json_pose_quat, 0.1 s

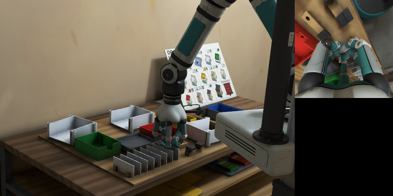R 402 241 855, 0 0 -100, -40 92 0, 25, tips 0 -20 147, 19 -6 146, 12 16 147, -12 17 146, -19 -6 146. Base. Camera -932 890 1447, 89 -37 -28, -37 -93 5
{"arm": {"position": [0.402, 0.241, 0.855], "rotation": [0.003, 0.202, -0.979, 0.001], "gripper": 0.025, "thumb": [0.000, -0.020, 0.147], "index": [0.019, -0.006, 0.146], "middle": [0.012, 0.016, 0.147], "ring": [-0.012, 0.017, 0.146], "little": [-0.019, -0.006, 0.146]}, "base": [0.000, 0.000, 0.000]}

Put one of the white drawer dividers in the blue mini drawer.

{"arm": {"position": [0.402, 0.241, 0.853], "rotation": [0.001, 0.202, -0.979, 0.000], "index": [0.019, -0.007, 0.146], "middle": [0.012, 0.016, 0.146], "little": [-0.020, -0.006, 0.146]}}
